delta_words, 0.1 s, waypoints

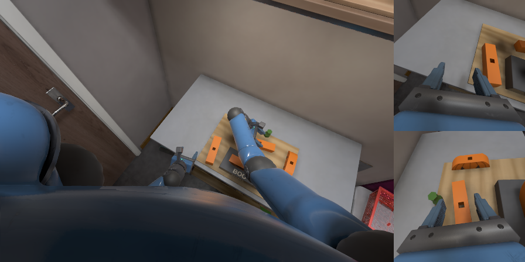R 340 815 369, 71 65 -25, -33 0 -94, 68. L -41 813 293, 27 61 74, 94 0 -34, 67. Base. Camera 899, 0 89 46, 100 0 0

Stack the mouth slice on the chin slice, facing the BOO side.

R right 5 down 15 tipaway 0 L up 1 tipaway 0 B500500500
